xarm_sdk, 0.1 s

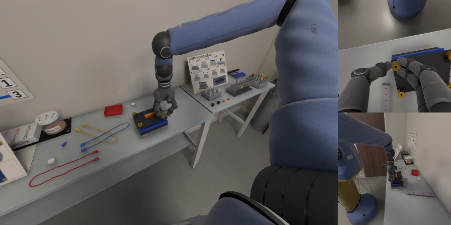R 621 -224 121, -1 0 -100, 14 99 0, 13, tips 0 -18 177, 15 16 177, -15 17 178. Base. Camera 133 -39 591, 69 -29 -66, -39 -92 0
arm.set_servo_cartesian([620.9, -223.5, 120.6, -180.0, -0.3, 171.9])
arm.set_gripper_position(70)
arm.move_thumb(0.0, -18.4, 176.6)
arm.move_index(15.2, 16.1, 177.4)
arm.move_middle(-15.2, 17.3, 178.2)
base.move(0.0, 0.0, 0.0)

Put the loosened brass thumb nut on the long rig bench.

arm.set_servo_cartesian([622.8, -222.8, 121.2, -179.8, 0.1, 194.9])
arm.set_gripper_position(2)
arm.move_thumb(0.0, -6.6, 172.0)
arm.move_index(15.2, 10.2, 174.6)
arm.move_middle(-15.2, 7.9, 174.6)
base.move(-0.2, 0.0, 0.0)
